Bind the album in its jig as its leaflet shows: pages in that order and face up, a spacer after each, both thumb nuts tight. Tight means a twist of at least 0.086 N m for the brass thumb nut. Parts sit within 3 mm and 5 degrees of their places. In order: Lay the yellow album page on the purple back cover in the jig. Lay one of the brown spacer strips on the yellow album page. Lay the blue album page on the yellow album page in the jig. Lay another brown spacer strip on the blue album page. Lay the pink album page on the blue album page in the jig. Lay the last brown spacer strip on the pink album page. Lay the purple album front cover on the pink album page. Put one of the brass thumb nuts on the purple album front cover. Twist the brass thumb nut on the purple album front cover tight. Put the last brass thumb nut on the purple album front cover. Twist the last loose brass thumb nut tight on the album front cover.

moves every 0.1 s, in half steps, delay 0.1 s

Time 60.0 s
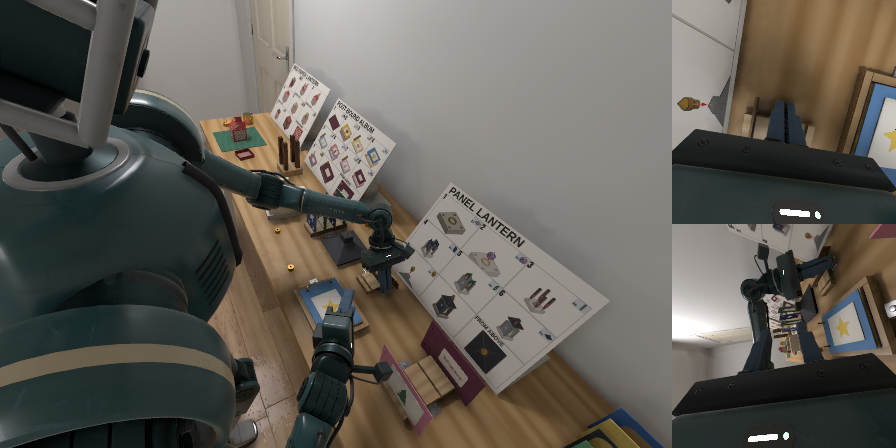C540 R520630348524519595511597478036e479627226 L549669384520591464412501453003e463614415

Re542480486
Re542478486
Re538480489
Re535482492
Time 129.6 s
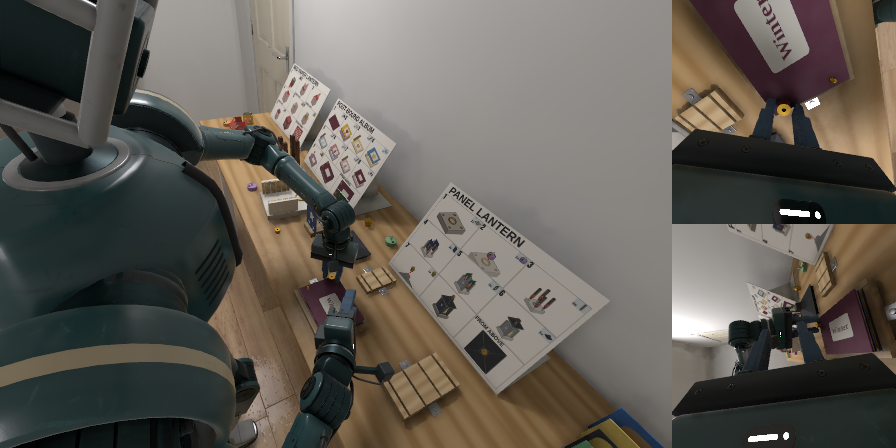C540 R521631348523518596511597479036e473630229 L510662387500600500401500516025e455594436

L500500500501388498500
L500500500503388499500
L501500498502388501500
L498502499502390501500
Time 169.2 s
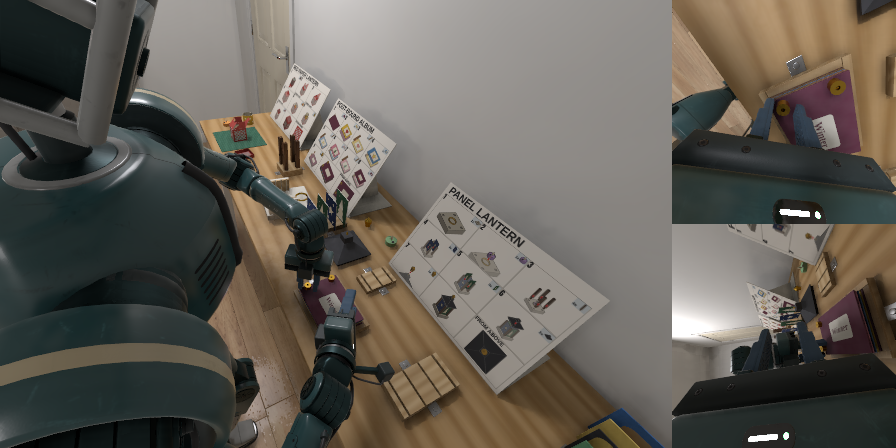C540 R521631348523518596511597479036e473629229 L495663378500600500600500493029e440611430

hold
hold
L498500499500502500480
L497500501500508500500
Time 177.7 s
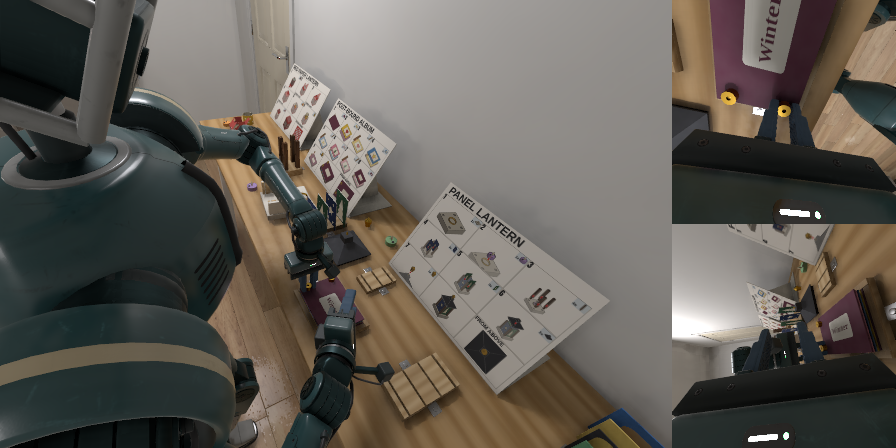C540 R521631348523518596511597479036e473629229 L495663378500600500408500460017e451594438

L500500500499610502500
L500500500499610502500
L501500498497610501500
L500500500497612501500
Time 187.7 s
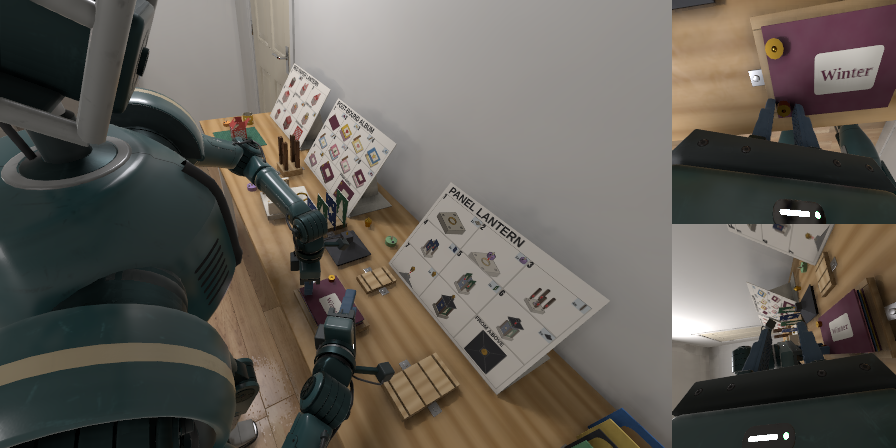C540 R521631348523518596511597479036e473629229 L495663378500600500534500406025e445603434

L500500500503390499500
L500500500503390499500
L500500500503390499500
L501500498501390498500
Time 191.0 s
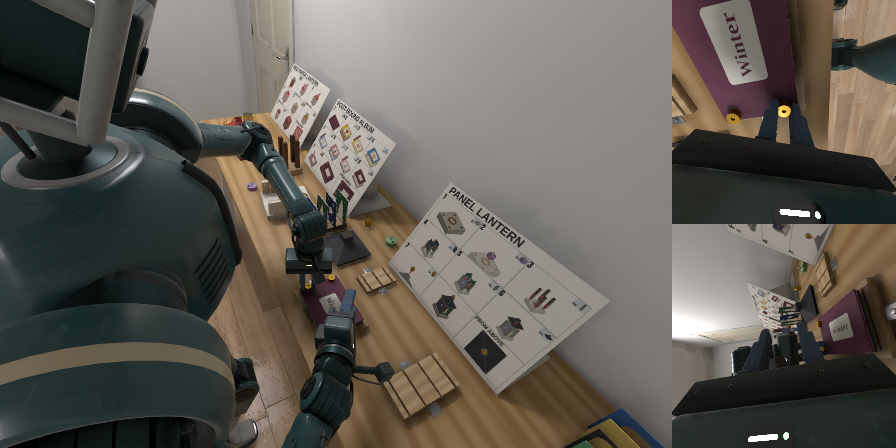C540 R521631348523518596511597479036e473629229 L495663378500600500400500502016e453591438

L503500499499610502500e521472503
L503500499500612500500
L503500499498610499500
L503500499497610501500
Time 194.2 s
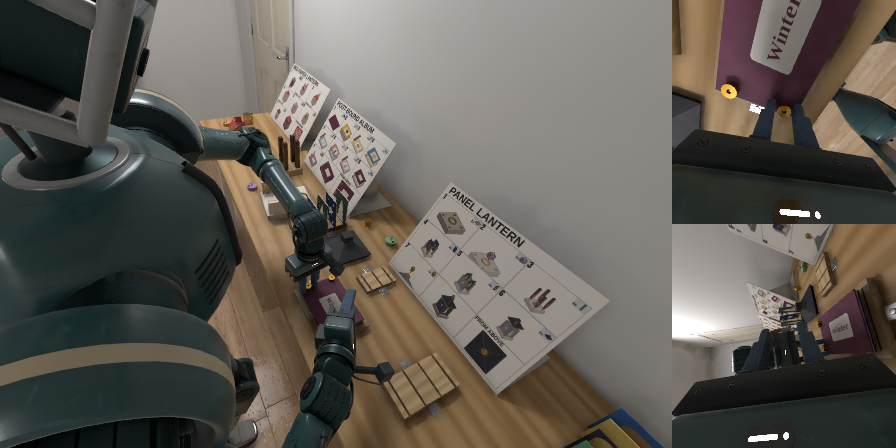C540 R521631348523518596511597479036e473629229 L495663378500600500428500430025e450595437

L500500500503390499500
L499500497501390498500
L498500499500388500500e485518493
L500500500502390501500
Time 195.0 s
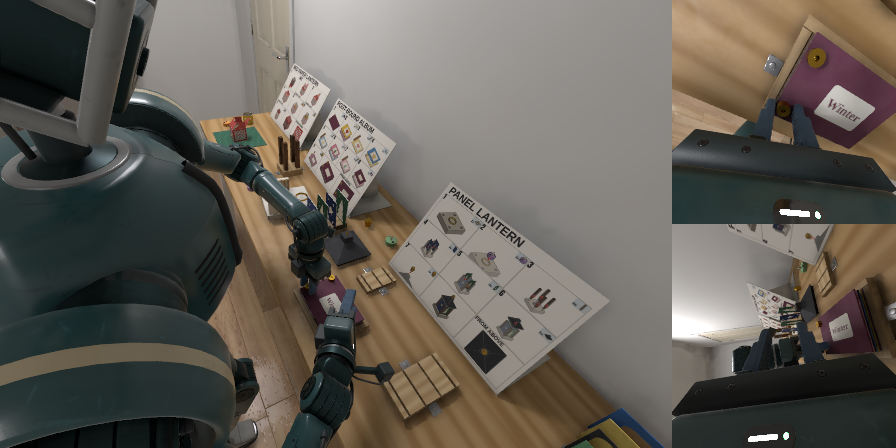C540 R521631348523518596511597479036e473629229 L495663378500600500576500435025e444605433

L500500500501388498500
L500500500500398500500
L500500500502436501500
L500502500502476501500
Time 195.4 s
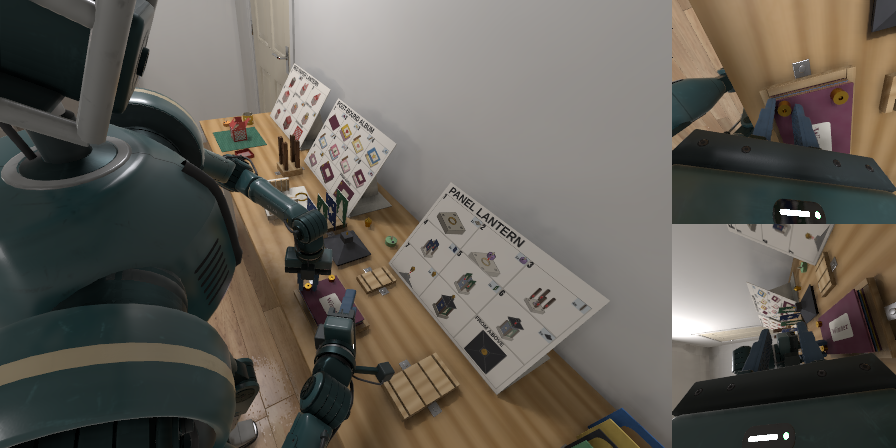C540 R521631348523518596511597479036e473629229 L495663378500600500600500507025e439611430

L500500500500496500500
L500500500
L500500500500502500485
hold
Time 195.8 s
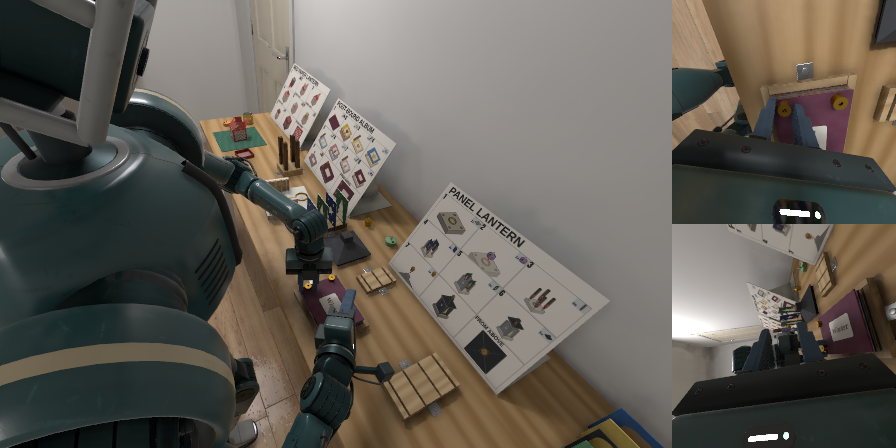C540 R521631348523518596511597479036e473629229 L495663378500600500599500511024e439612429

hold
hold
L500500500500508500500
L500500500500546500500e512482512
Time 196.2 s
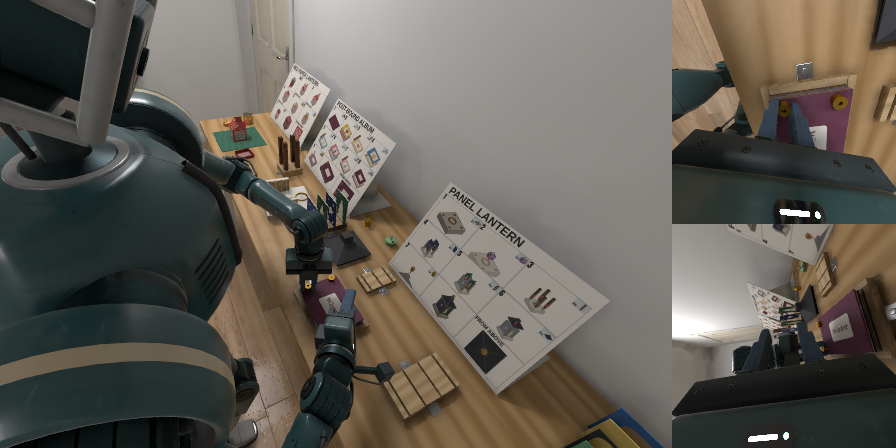C540 R521631348523518596511597479036e473629229 L495663378500600500599500510017e439612429

L500500500498588499500
L500500500497606501500
L500500500497608501500
L502500501497610501500
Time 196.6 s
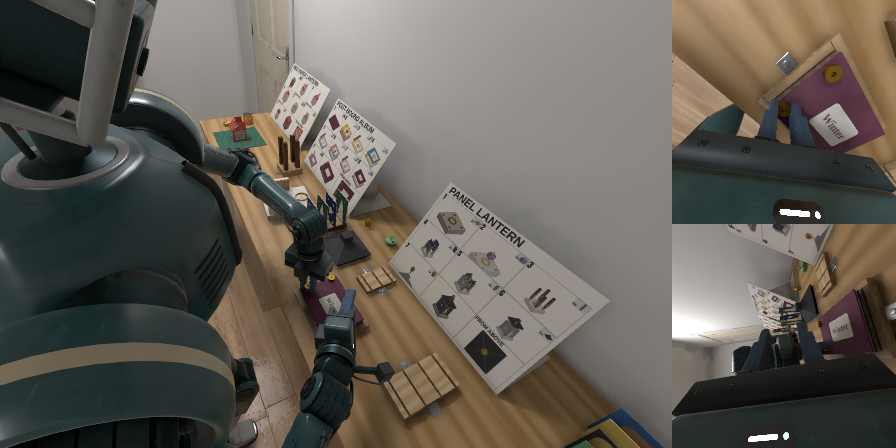C540 R521631348523518596511597479036e473629229 L495663378500600500586500448017e442607432

L502500501498610499500
L502500501498610499500
L501500498500610500500
L501500498500610500500
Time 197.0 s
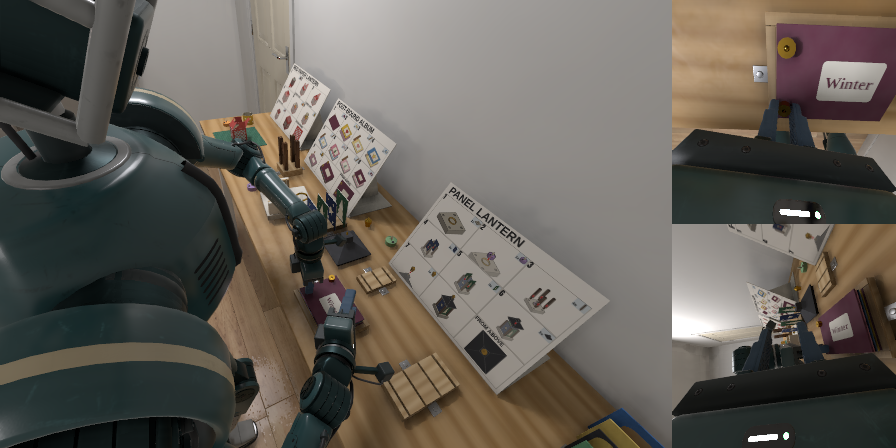C540 R521631348523518596511597479036e473629229 L495663378500600500519500402017e445602435

L501500498497610501500
L503500499497610501500e519472511
L503500499497610501500
L503500499497610501500
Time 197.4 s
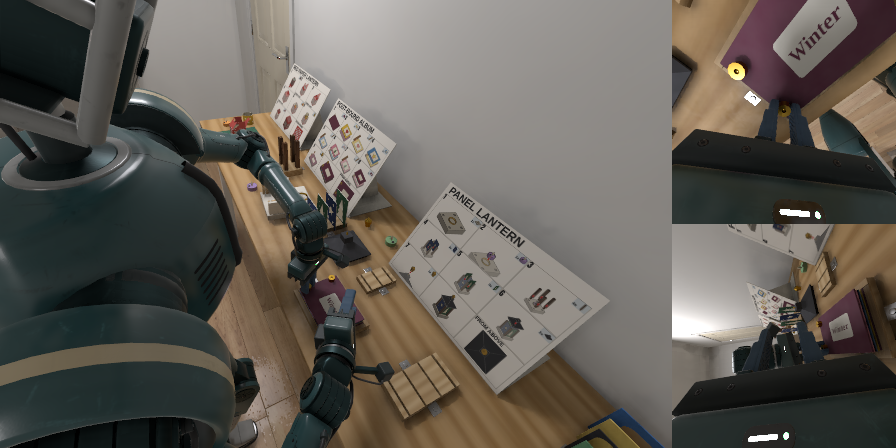C540 R521631348523518596512597479036e473630229 L495664378500600500440500420017e449597437

L501500498497610501500
L501500498497610501500
L501500498497612501500
L501500498497612501500
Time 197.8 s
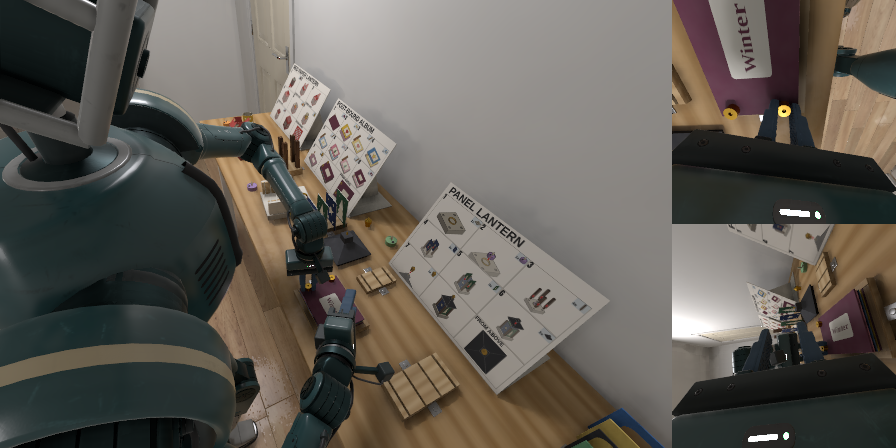C540 R521631348523518596511597479036e473630229 L495664378500600500400500490017e452592438

L501500498498610499500e519472502
L501500498498612499500
L501498498499604502500
L501498498499564502500
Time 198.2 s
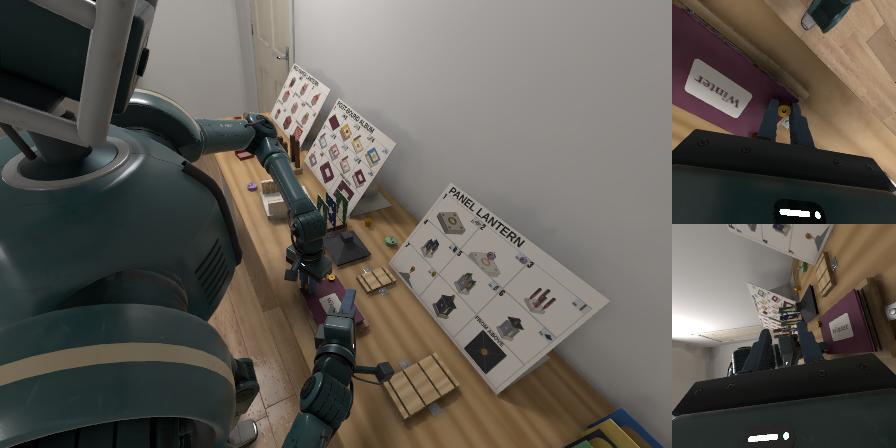C540 R521631348523518596511597479036e473629229 L495664378500600500425500567017e456587439

L501500498500524500500
hold
hold
L501498498500500500515
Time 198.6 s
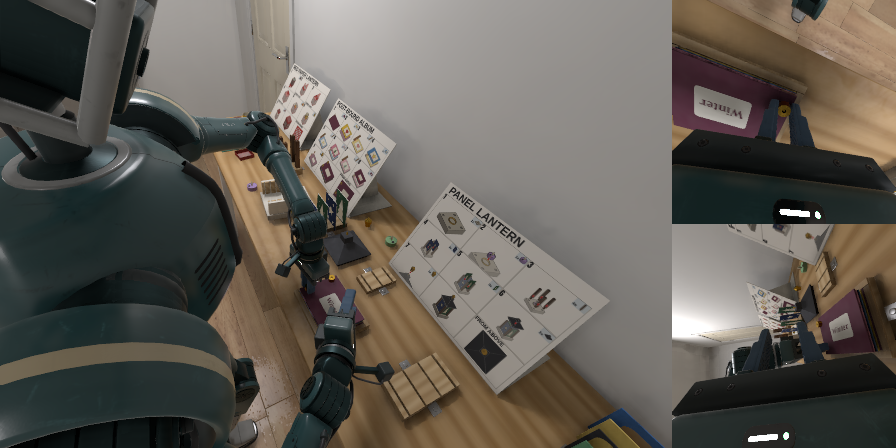C540 R521631348523518596511597479036e473629229 L495664378500600500440500580017e457585439

L501498498500500500509
hold
hold
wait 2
L500484500
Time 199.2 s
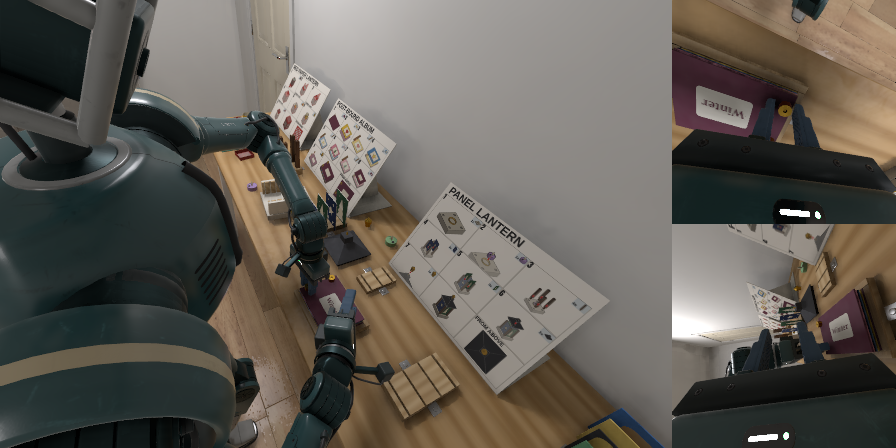C540 R521631348523518596511597479036e473629229 L495663378500600500440500580026e457585439

L500462500
L502440501
L502424501
L502416501
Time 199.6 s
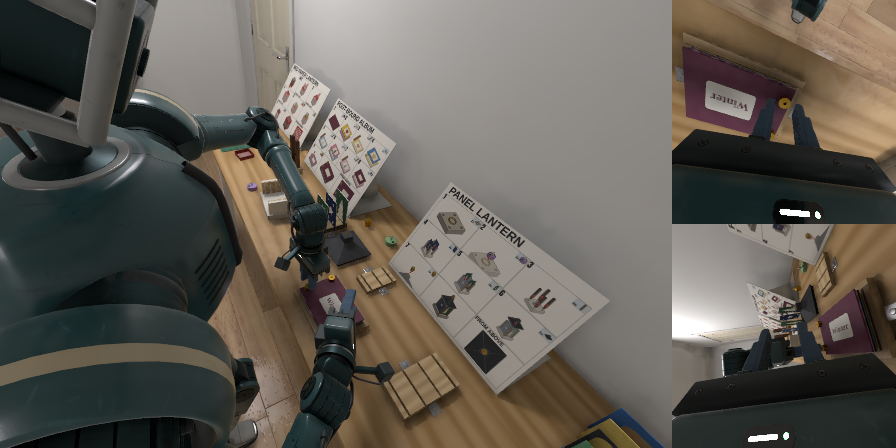C540 R521631348523518596511597479036e473629229 L495656378500600500440500580026e457582440

L500418500
L501434498
L501454498499500502500
L500476500
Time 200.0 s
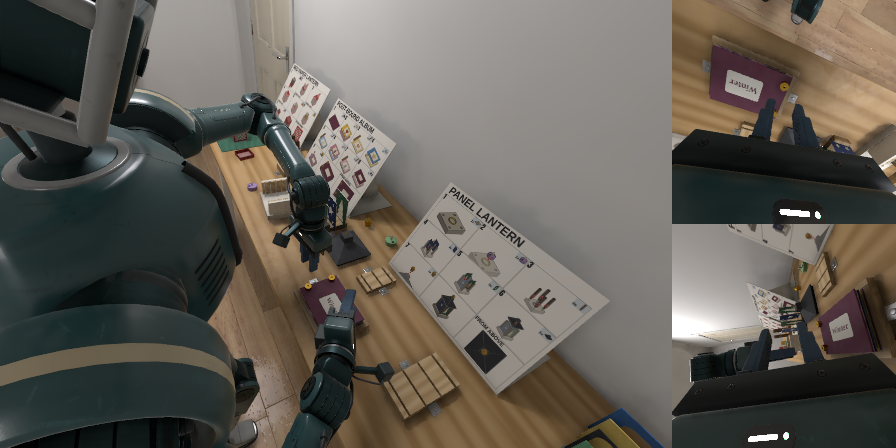C540 R521631348523518596511597479036e473629229 L495639378501600501440500580026e456574442

hold
hold
hold
hold
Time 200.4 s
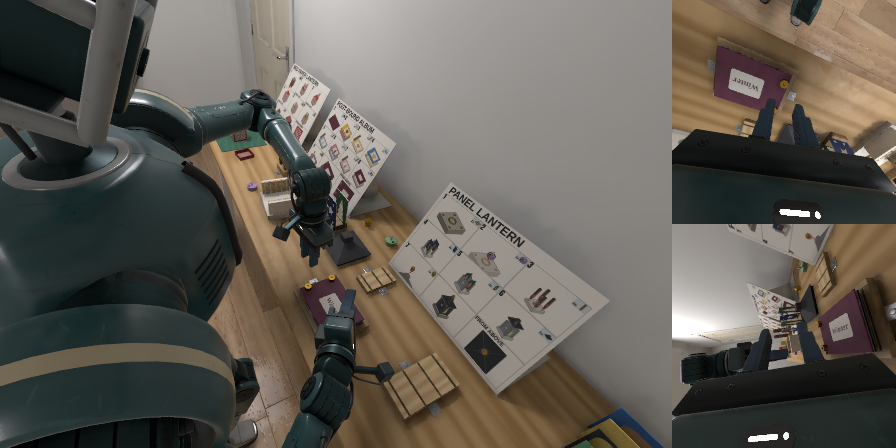C540 R521631348523518596511597479036e473629229 L495636378500600500440500580026e456573442

hold
hold
hold
hold
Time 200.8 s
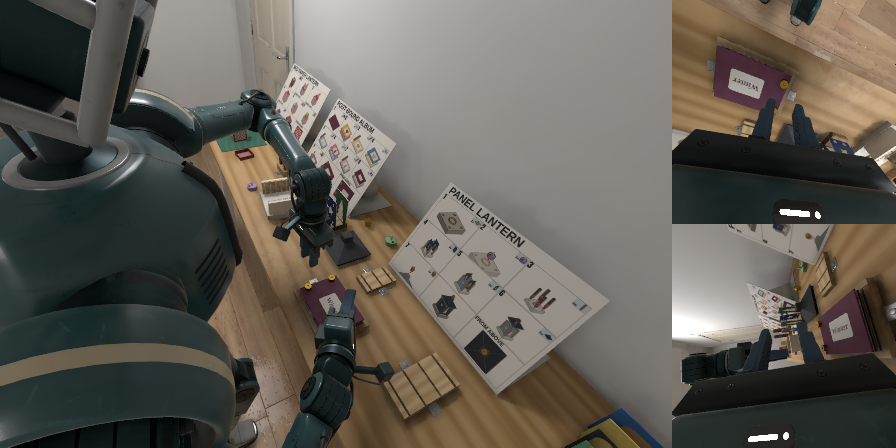C540 R521631348523518596511597479036e473629229 L495636378500600500440500580026e456573442

hold
hold
hold
hold
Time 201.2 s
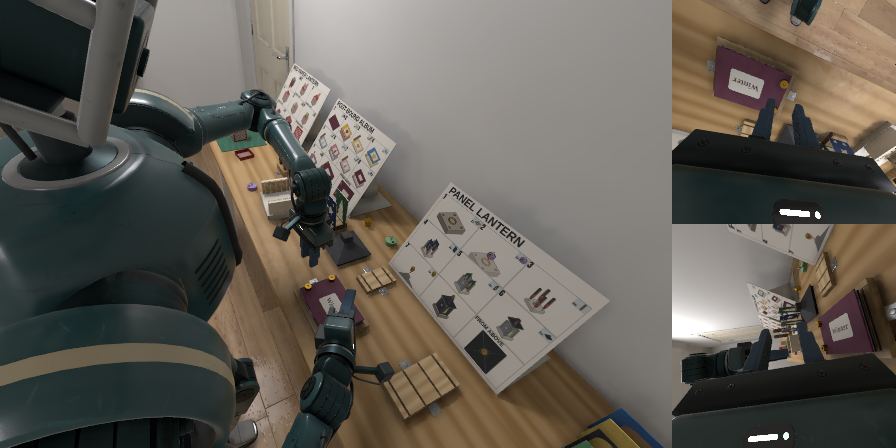C540 R521631348523518596511597479036e473629229 L495636378500600500440500580026e456573442

done
